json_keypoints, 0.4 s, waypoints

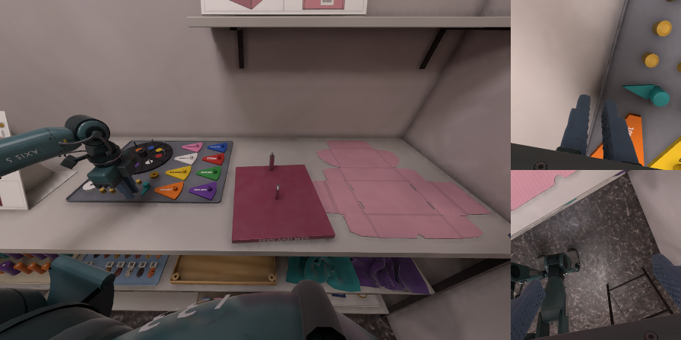R 352 -398 1052, 0 0 -100, 0 -100 0, 110. L 352 487 911, 0 0 -100, 96 26 0, 14. Base. Head 16 40. Camera 111 23 1300, 74 21 -64, 27 -96 0
{"right": {"points": [352.5, -397.9, 1171.9, 352.5, -332.9, 1051.9, 352.4, -462.9, 1051.9]}, "left": {"points": [351.1, 487.1, 1030.9, 368.0, 491.0, 910.9, 335.2, 482.0, 910.8]}, "base": [0.0, 0.0, 0.000], "head": [0.275, 0.698]}

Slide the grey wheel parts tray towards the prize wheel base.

{"right": {"points": [352.6, -397.9, 1171.6, 352.6, -333.0, 1051.6, 352.5, -463.0, 1051.7]}, "left": {"points": [359.5, 485.9, 997.9, 376.7, 488.8, 878.0, 343.9, 479.8, 877.9]}, "base": [-0.1, 0.1, 0.000]}
